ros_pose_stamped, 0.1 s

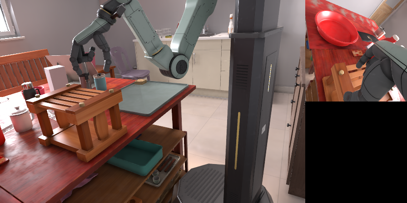R 229 529 329, 1 1 -100, 57 82 2, 46, tips 20 12 147, 20 101 148, 8 52 89, -13 48 80. Base. Camera -409 901 469, 66 -66 -36, -73 -68 -9
pose: {position: {x: 0.2292, y: 0.5288, z: 0.3290}, orientation: {x: 0.296, y: 0.955, z: 0.008, w: 0.002}}
gripper: {position: 0.0456}
thumb: {thumb_x: 0.0197, thumb_y: 0.0118, thumb_z: 0.1472}
index: {index_x: 0.0197, index_y: 0.1007, index_z: 0.1482}
middle: {middle_x: 0.0082, middle_y: 0.0523, middle_z: 0.0895}
ring: {ring_x: -0.0133, ring_y: 0.0484, ring_z: 0.0797}
base: {forward: 0.0000, left: 0.0000, turn_left: 0.000}

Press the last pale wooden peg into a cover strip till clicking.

finished: true
